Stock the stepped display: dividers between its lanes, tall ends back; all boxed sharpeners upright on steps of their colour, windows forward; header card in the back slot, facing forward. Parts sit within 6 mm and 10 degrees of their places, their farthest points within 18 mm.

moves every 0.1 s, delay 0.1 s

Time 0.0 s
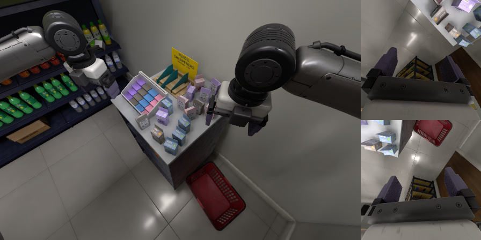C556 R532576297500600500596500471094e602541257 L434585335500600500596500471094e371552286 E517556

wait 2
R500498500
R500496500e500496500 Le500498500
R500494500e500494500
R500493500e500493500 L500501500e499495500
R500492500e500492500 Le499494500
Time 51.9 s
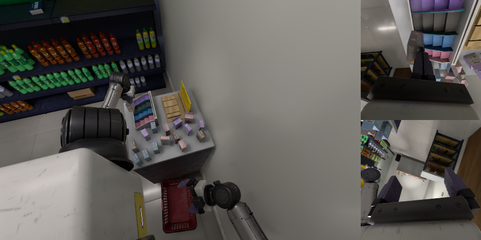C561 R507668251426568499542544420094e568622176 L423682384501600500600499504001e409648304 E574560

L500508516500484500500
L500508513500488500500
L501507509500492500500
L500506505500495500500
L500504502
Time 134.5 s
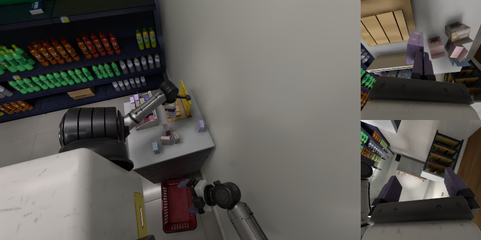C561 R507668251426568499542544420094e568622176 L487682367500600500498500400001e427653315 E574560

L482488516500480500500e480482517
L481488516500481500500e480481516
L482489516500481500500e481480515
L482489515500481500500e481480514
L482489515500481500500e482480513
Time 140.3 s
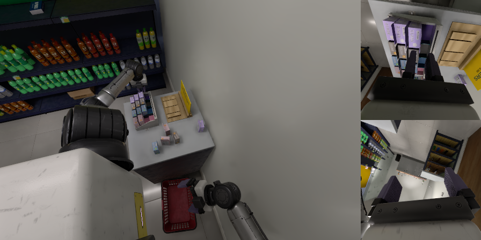C561 R507668251426568499542544420094e568622176 L438682406500600501598500518022e407632330 E574560

L515497469499519500500e485497486
L515499470500519500500
L515501470500519500500
L515502470499519499500
L515502471499519499500
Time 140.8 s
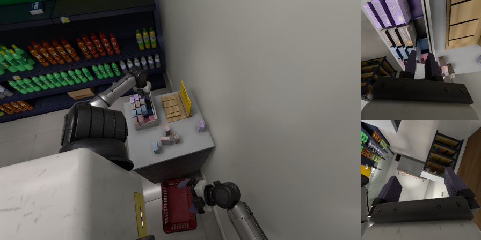C560 R499665253426568499542544420094e559619177 L438677393499600501599501486022e392628324 E574560

L515503471500519500500
L515504470500519500500
L515504470499519500500
L515504471499519500500
L515505471500519500500
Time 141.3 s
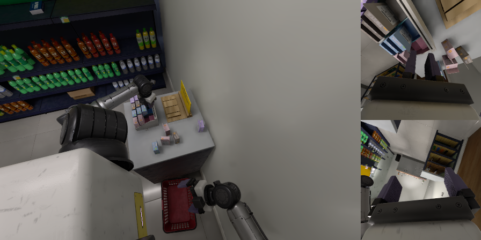C560 R499665253426568499542544420094e559619177 L447679375500600500586500449022e388627320 E574560

L514505470500519500500
L515506470499519500500
L515506471499518500500
L515506471500518499500
L515507471500519499500
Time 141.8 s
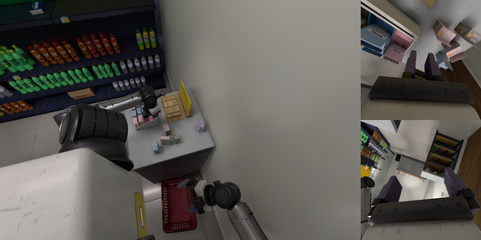C560 R499665253426568499542544420094e559619177 L455682359499600500564500423022e386626318 E574560

L515507470500519500500
L515507471500519500500
L515508470499519500500
L515509471499519500500
L515510472500518500500
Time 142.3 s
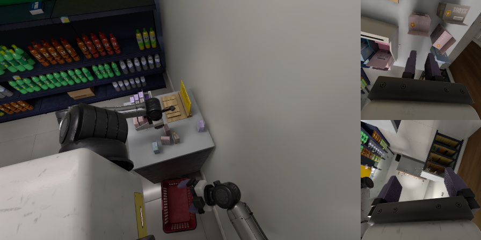C560 R499665253426568499542544420094e559619177 L463686343500600500533500406022e386625320 E574560

L514510472500518500500
L511510476500515500500
L509509481499512500500
L506508488499508500500
L504506493500504500500
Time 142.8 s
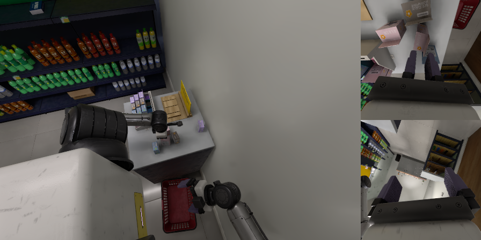C560 R499665253426568499542544420094e559619177 L470691330500600500504500400022e390628323 E574560

L502504497500502500500
hold
hold
hold
L499506500
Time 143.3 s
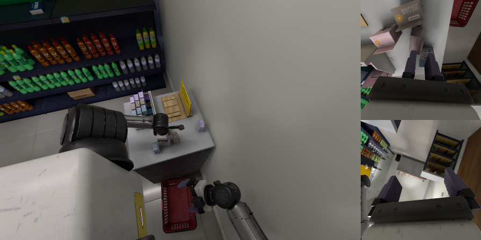C560 R499665253426568499542544420094e559619177 L471693328500600500499500400022e392629323 E574560

L499514500500499500497
L500520500
L500521500
L500517500500500499497
L500511500
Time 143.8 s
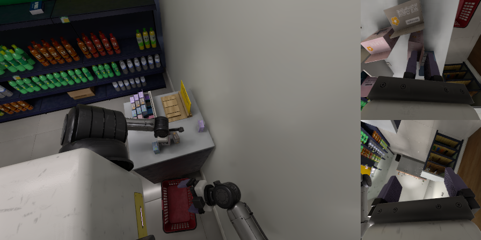C560 R499665253426568499542544420094e559619177 L471701328500600500500500400016e393631321 E574560

L500505500500500500497
hold
L500500500500500500497
hold
L500500500500500500497
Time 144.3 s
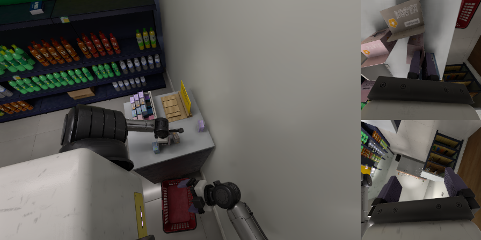C560 R499665253426568499542544420094e559619177 L471703328500600500500500400010e393632320 E574560

hold
L500500500500500500497
hold
L500498500
L500490500
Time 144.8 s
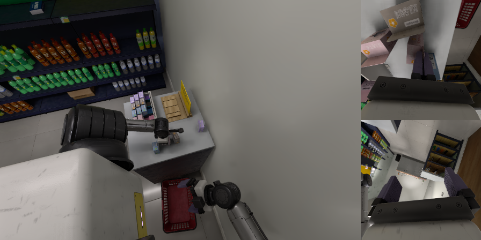C560 R499665253426568499542544420094e559619177 L471703328500600500500500400001e393632320 E574560

L500479500
L500464501
L500452501e492486510
L500445500
L499446501500498500500
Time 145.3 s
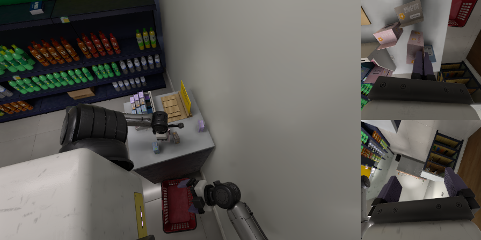C561 R507669251426568499542544420094e568622176 L478689327500600500500500400001e398630322 E574560

L495456507500492500500
L492469512500485500500
L489481514500481501500
L489488515500480501500
L489491515500480500500
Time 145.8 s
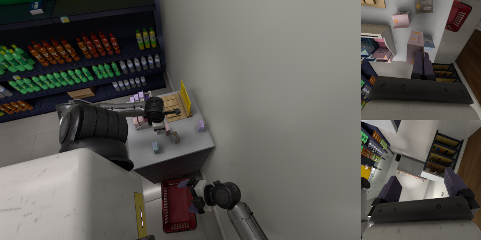C561 R507668251426568499542544420094e568622176 L475671331500600500519500402001e394625323 E574560

L489492515500480500500
L489493515500481500500
L490494515500481500500
L489495515500480500500
L489496515500480500500
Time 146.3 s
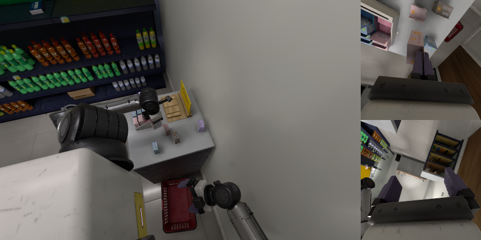C561 R507668251426568499542544420094e568622176 L469667340500600499556499417001e391627316 E574560

L489496515501481500500
L490497515501481500500
L489497515500480501500
L489497515500480501500
L490497516500481500500
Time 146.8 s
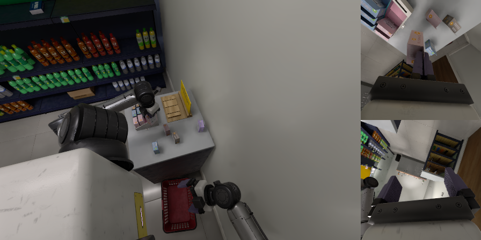C561 R507668251426568499542544420094e568622176 L463665348500600500582500443001e391630311 E574560

L490498515500481500500
L489499515500481500500e498498499
L489499515500481500500e496494502
L489498516501480500500e499499501
L489499515501480500500
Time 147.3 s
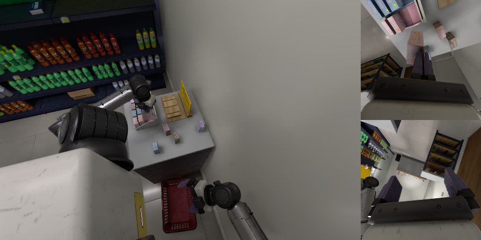C560 R499665253426568499541544420094e560619177 L450661358500600500597500475001e384628311 E574560

L489500514500481500500
L489501515500481500500e501499501
L490502515500481500500e496493505
L490502514500481501500e498496504
L491503512500484500500
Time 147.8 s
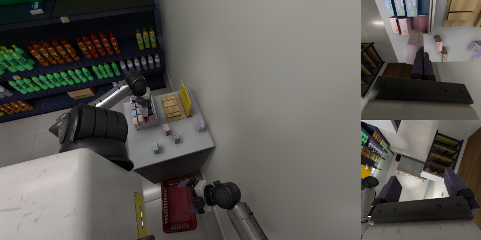C561 R507668251426568499542544420094e568622176 L451664364500600500599500511001e391631309 E574560

L493504510500488500500
L495505507500492500500
L497504504501495500500
L499503501
L500502500
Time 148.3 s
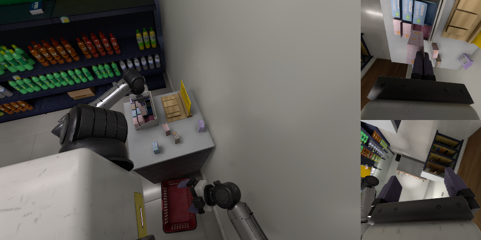C561 R507668251426568499542544420094e568622176 L449666368500600500596500528001e393633309 E574560

hold
hold
L501506500
L501514500
L501525499500499501500
L500533499
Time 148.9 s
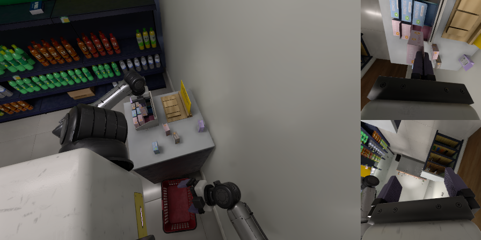C561 R507668251426568499542544420094e568622176 L449669368500600500596500528001e393633308 E574560

L500537500500500500500
L500537500
L499533500
L498526499
L498519499
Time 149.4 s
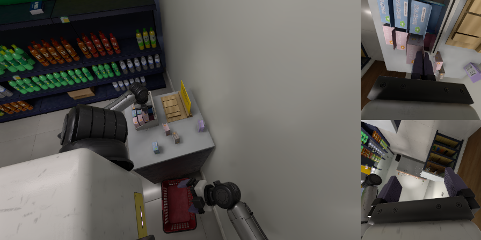C561 R507668251426568499542544420094e568622176 L449688368500600500596500529001e397638305 E574560

L499514500
L500510500
L500507500500500500521
hold
hold
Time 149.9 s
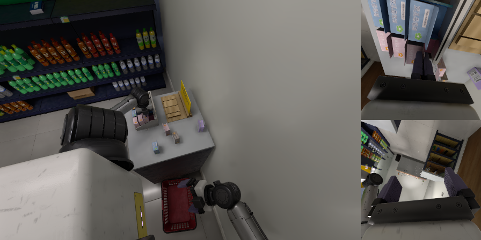C561 R507668251426568499542544420094e568622176 L448695367500600500596500529001e398640304 E574560

hold
hold
L500500500
hold
hold
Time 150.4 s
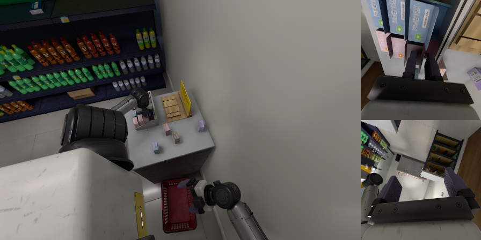C561 R507668251426568499542544420094e568622176 L448696367500600500596500529021e398640304 E574560

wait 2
L500493500
L501484499
L503476493
L507474483
L512483469500501500500
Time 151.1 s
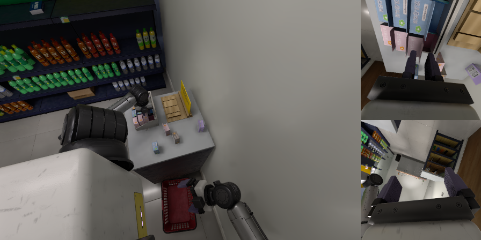C561 R507668251426568499542544420094e568622176 L449690366500600501596500529022e397639303 E574560

L516495459
L519503453499501500500
L519506452499501500500e500505475
L518508454
L518510454500501500500
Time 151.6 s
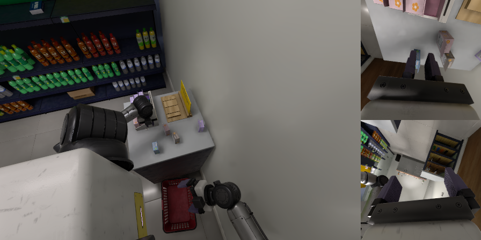C561 R507668251426568499542544420094e568622176 L458687343499600500596500527022e395641292 E574560

L518512456499502500500
L517512460
L513512468
L509512476500501499500
L505510485
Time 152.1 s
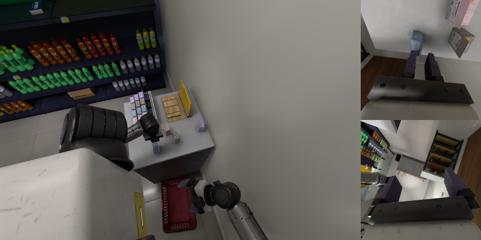C560 R499665253426568499542544420094e559619177 L459690324499600500597501525022e390641281 E574560

L503508493500500500500
L501504498
hold
hold
hold
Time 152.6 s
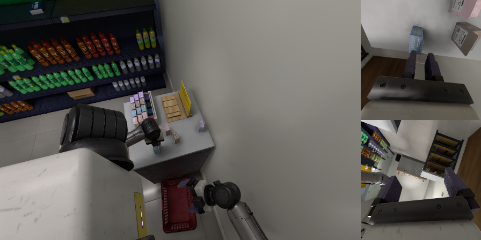C560 R499665253426568499542544420094e559619177 L460693321500600500597500524022e391642277 E574560

L500507500
L500514500500500500497
L500520500
L500522500
L500518500
L500511500
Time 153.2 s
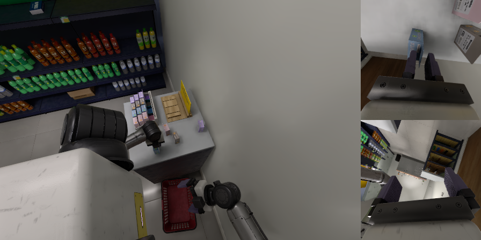C560 R499665253426568499542544420094e559619177 L460700321500600500597500525022e393643277 E574560

L500505500500500500497
L500501500
L500500500500500500497
hold
L500500500500500500497
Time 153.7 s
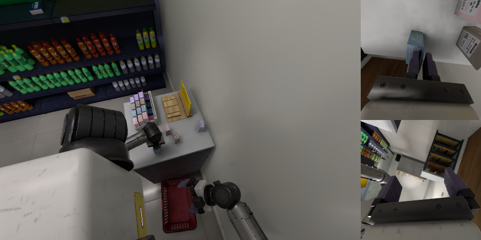C560 R499665253426568499542544420094e559619177 L460703321500600500597500525013e393643276 E574560

hold
L500499500500500500497
hold
L500500500500500500497
hold
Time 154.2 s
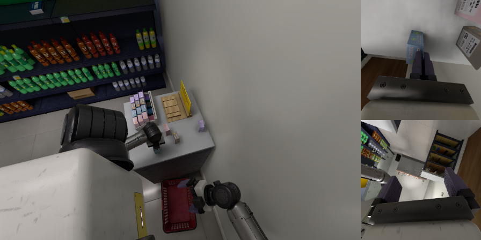C560 R499665253426568499542544420094e559619177 L460703321500600500597500525003e393643276 E574560

L500499500
L500491500
L500481501
L499467505e492494509
L498456509e491494515
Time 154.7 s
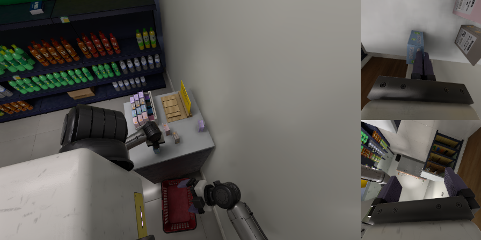C560 R499665253426568499542544420094e559619177 L460699321500600500597500525001e393643277 E574560

L496452517
L495454524
L493458531500499500500
L492463537e492488541
L490469543e487479550
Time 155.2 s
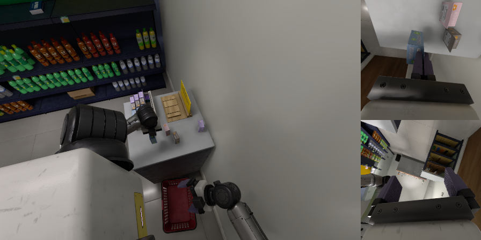C561 R507668251426568499542544420094e568622176 L465679330500600500597500525001e397643286 E574560

L489474547e486471553
L490480548500499500500e492476544
L490484550e499484534
L489489551500499500500e504490528
L489492551500499500500e506490527
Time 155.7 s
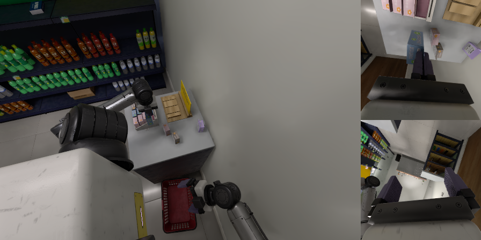C561 R507668251426568499542544420094e568622176 L460666354500600500596500527001e393632310 E574560

L489496550
L489499547501499500500
L491503539
L493506530
L496508518
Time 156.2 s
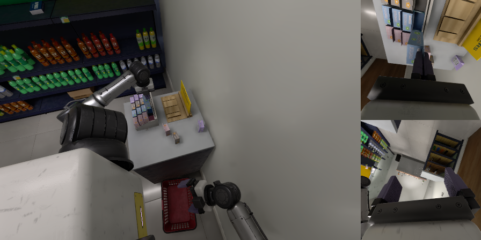C560 R499665253426568499541544420094e559619177 L447661381500600500596500528001e389625324 E574560

L498507509
hold
hold
L499501500
L499508499
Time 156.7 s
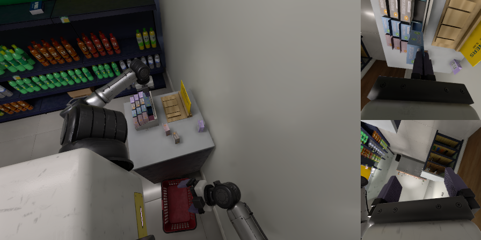C560 R499665253426568499542544420094e559619177 L446664386500600500596500528001e390624326 E574560

L498517499
L499529499
L500537500
L501538500
L500533500
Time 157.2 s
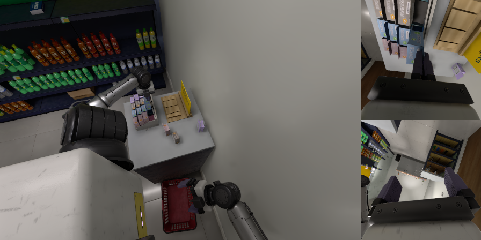C560 R499665253426568499542544420094e559619177 L445675386500600500596500528001e392628324 E574560

L500525500
L500518500
L500512500
L500508500500499500521
hold
